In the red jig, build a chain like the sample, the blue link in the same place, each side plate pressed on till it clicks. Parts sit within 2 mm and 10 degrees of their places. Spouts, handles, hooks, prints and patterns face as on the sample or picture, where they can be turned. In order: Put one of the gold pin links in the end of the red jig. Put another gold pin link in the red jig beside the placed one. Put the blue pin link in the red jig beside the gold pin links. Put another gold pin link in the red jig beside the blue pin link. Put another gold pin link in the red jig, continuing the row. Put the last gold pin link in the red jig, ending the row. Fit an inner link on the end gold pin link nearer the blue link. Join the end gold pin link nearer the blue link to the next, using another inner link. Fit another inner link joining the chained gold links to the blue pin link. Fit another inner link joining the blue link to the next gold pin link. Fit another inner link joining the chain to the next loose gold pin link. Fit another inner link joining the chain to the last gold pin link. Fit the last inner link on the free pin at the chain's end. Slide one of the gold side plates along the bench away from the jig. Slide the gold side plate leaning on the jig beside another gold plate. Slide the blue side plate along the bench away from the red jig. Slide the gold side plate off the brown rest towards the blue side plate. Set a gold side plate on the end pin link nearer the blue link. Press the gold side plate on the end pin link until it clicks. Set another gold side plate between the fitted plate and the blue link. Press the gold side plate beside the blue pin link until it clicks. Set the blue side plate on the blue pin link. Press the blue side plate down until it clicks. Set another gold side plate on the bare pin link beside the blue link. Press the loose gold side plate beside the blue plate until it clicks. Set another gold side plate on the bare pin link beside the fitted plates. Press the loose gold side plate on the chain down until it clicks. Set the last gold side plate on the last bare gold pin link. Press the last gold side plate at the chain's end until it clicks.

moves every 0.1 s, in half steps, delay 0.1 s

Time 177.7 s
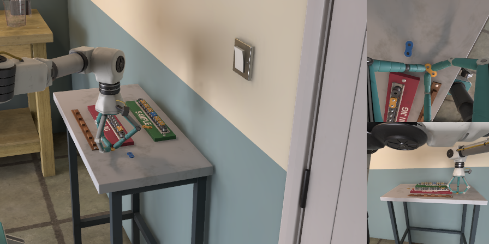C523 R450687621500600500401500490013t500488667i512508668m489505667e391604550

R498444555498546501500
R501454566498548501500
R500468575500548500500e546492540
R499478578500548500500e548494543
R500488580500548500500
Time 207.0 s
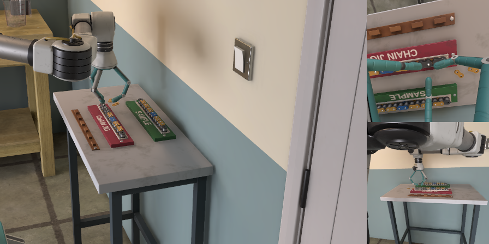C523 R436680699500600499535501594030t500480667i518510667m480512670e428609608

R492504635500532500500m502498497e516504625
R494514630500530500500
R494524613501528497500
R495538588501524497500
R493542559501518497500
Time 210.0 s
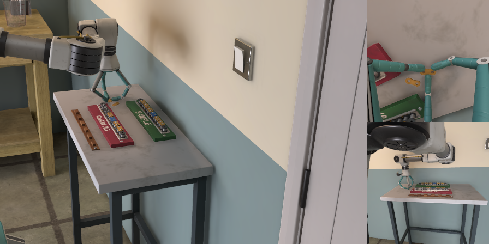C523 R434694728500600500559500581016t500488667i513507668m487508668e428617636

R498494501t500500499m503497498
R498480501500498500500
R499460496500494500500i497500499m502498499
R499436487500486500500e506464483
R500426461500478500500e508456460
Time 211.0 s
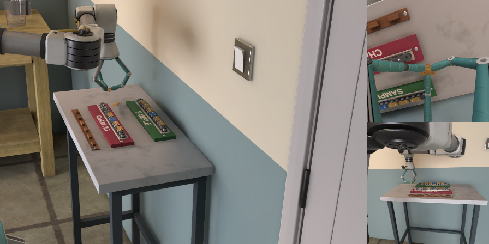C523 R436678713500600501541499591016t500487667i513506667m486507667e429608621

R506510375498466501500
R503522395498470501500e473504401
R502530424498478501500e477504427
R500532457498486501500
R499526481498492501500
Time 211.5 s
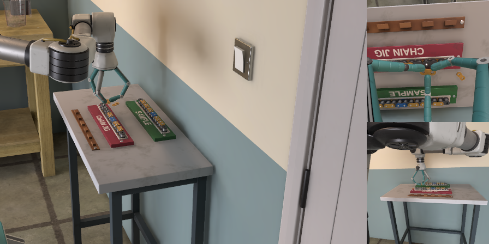C523 R437681687500600500517500598016t500487667i513506667m486507667e424609596

R498516494
hold
hold
R497498503
hold
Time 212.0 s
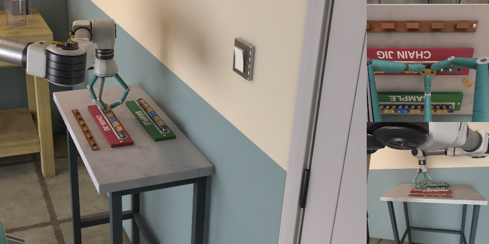C523 R437684685499600500515500599016t500487667i513506667m486507667e424610595

hold
hold
R496502501501494497500
R497504503501490497500
R497508503
R497506503500496500500
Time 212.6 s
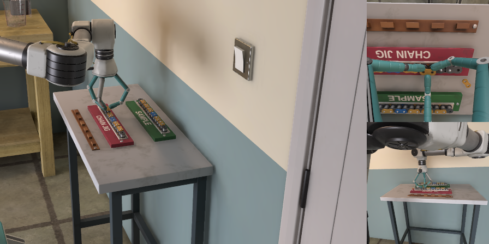C523 R437685686500600500512500599016t500487667i513506667m486507667e424610595

R496506501
R496506501
hold
hold
hold
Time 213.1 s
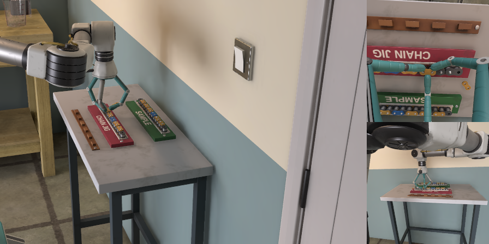C523 R437686686500600500511500599016t500487667i513506667m486507667e424611595

R498500501i499500500m502499500
Rt500497500i501502500m500501500
R498498501t500494501i504504501m497503501
Rt500493501i505504501m496503501
Rm496503501
Ri502501500m498501500
R494490500
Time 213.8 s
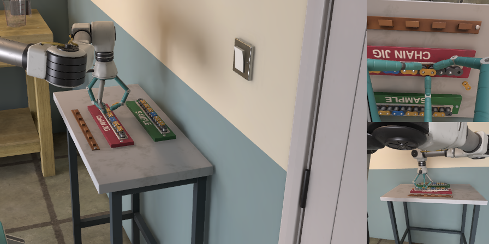C523 R437686686500600500511500599028t500480668i517510668m482510668e424611595

R490484497
R479486491500504500500
R470492489500508500500
R472500490
R483506494
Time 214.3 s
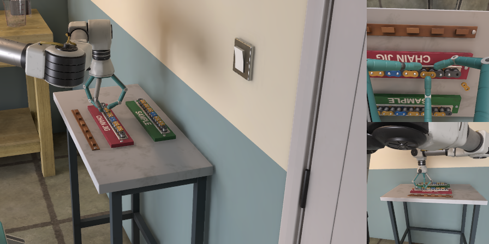C523 R434685684500600500514500599028t500479668i518510668m482510667e423611593

R493512499
R496518501
R498520501
R496524500500500500500
R496526500m498502504
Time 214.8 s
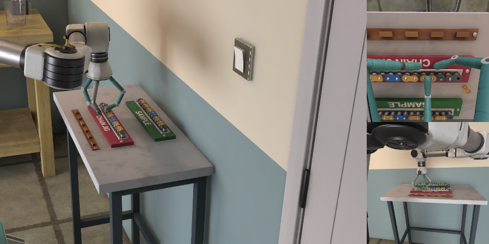C523 R433687684501600501514499599027t500479668i518510668m484509663e423612593

R495528498m497503507
Rm496503509
Rm495504511
R493522499m494504512
Rm493505514
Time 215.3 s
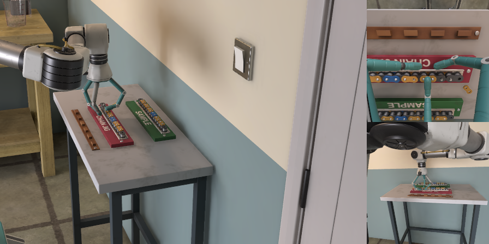C523 R434688684502600501515498599026t500479668i518510668m485508660e423613592

Rm492506515
Rm492506516
Rm491507516
hold
R492518497m490508515
R492504497
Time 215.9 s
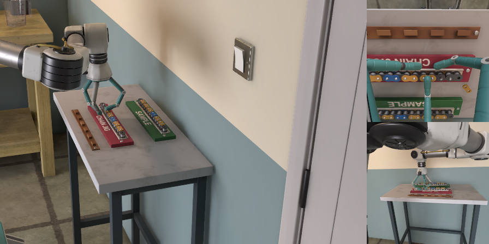C523 R434687684503600502515498599026t500479668i518510668m485508663e423613592

R495488504
R498468516497496503500m490508513
R506460541497492503500
R516460573499488503500e525478568
R525470600498486501500m502499496
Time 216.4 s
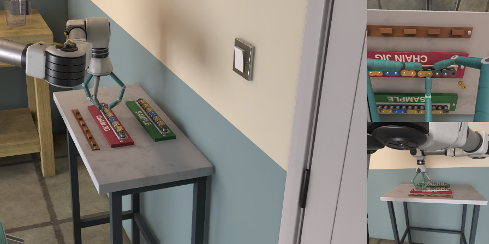C523 R435682689500600500511499599034t500479668i518510668m475516677e425610598

R529482615500484500500m506495492
R528498618500484500500m506495492
R528512612500484500500m503497495
R523526594501486497500
R518540571501488497500
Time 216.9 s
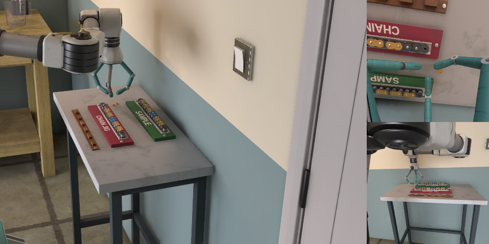C523 R440681710500600500501500600029t500479668i518510668m482511668e429609618

R509544544501492497500
R504540522502494499500
R499528509
hold
hold
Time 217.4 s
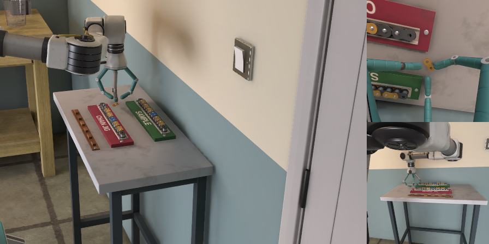C523 R443689718500600500496500600029t500479668i518510668m482511668e429614627

hold
hold
R497506499
R499514498497500499500
R499520498
R497520499
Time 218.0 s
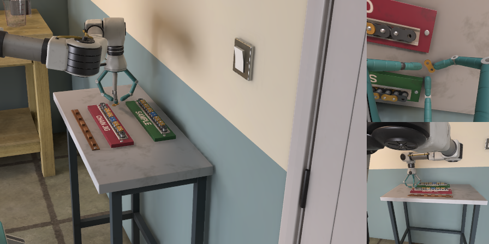C523 R443691718501600500496500600029t500479668i518510668m482511668e429615627

R496516500
R496510501
Re500498500
hold
hold
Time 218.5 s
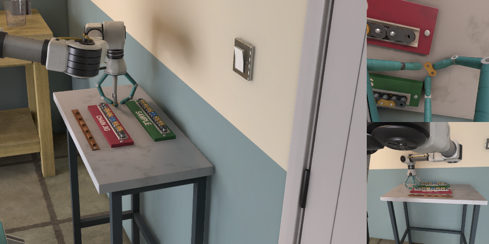C523 R443694718501600500496500600029t500479667i518510668m482511668e429615627

hold
Rt500502501i497498500m503499500
Rt500505500i495497500m505497500
hold
Rt500505500i495497500m504497500
Rt500505501i495497500m505497500
